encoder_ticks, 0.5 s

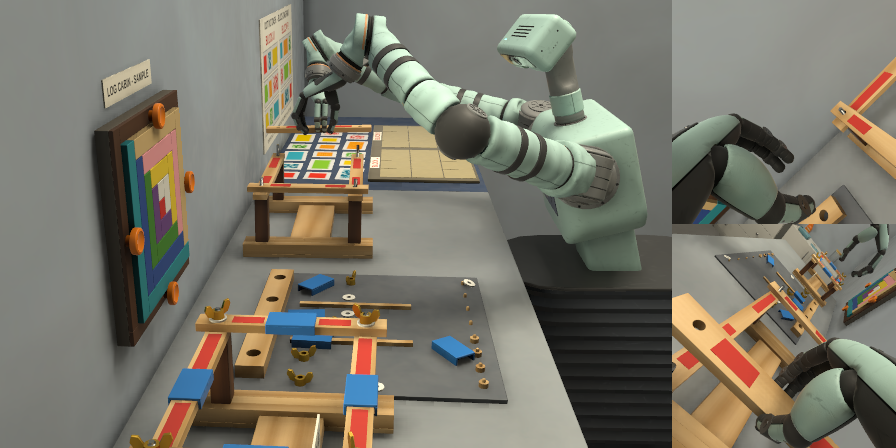R joints 106 47 -42 42 153 -131 -15, 647 -200 223, -1 0 -100, -2 100 1, 25, tips 13 21 104, 18 58 105, 3 58 105. L joints 118 63 -60 85 117 -114 87, 620 176 302, 0 0 -100, -100 -3 0, 35, tips 13 -16 104, 17 -63 105, 4 -63 105. Torso joints 132. Base. Camera 469 1644 625, 7 -94 -33, -100 -8 0
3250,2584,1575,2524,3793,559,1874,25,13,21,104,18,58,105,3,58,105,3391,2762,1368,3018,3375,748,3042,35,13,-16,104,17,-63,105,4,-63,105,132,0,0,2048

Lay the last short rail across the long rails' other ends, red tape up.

3250,2585,1575,2525,3793,558,1874,10,14,36,100,17,47,102,3,52,103,3392,2762,1368,3018,3375,748,3042,35,13,-16,104,17,-63,105,4,-63,105,132,2,-18,2048
